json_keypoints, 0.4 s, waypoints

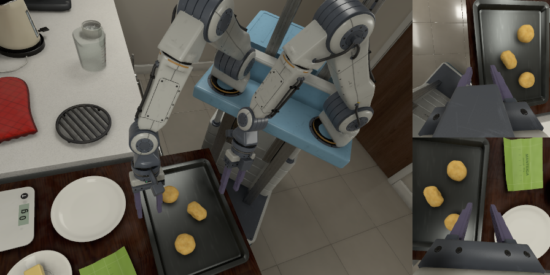R 738 -190 67, 24 25 -94, 73 -69 0, 43. L 554 -19 68, 35 13 -93, 72 -68 17, 43. Camera 1000 -50 787, -63 -12 -77, -42 89 20
{"right": {"points": [709.7, -219.7, 179.3, 715.3, -168.1, 66.7, 760.7, -211.1, 66.6]}, "left": {"points": [511.7, -34.8, 178.7, 576.5, -39.9, 73.0, 531.4, 2.6, 62.1]}}

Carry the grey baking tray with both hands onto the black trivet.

{"right": {"points": [722.0, -205.9, 124.8, 727.5, -154.4, 12.2, 773.0, -197.3, 12.1]}, "left": {"points": [531.6, -25.7, 123.0, 596.6, -30.9, 17.4, 551.4, 11.6, 6.3]}}
